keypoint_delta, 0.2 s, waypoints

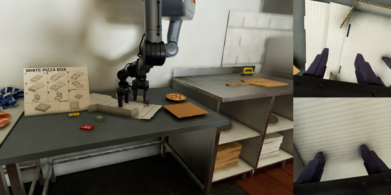R -155 447 1210, 0 100 0, -38 0 -92, 80. L -33 369 1085, -2 100 1, -92 -2 38, 58. Base. Camera 461, 1 31 95, 100 -2 0

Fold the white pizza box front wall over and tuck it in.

R504508500499500499498500500 L498509500493497502492502502 B500500500
